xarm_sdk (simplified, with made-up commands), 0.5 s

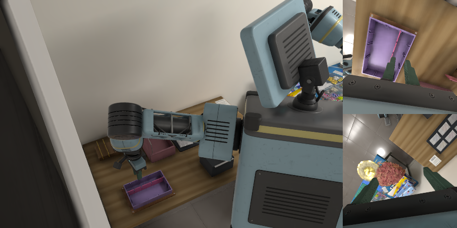R 485 9 456, 0 0 -100, 0 100 0, 110. L 31 578 91, 0 1 -100, 68 74 1, 22. Base. Camera -695 190 1075, 74 22 -63, 25 -97 -5
right.set_servo_cartesian([484.6, 9.1, 456.3, 180.0, -0.1, -179.9])
right.set_gripper_position(850)
left.set_servo_cartesian([31.2, 577.6, 90.6, 179.6, 0.0, 137.4])
left.set_gripper_position(172)
base.move(0.0, 0.0, 0.0)

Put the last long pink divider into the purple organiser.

right.set_servo_cartesian([484.8, 10.0, 456.8, 180.0, -0.1, -179.9])
left.set_servo_cartesian([78.6, 629.9, 98.2, 179.7, -0.1, 158.4])
base.move(-0.1, -0.1, 0.0)
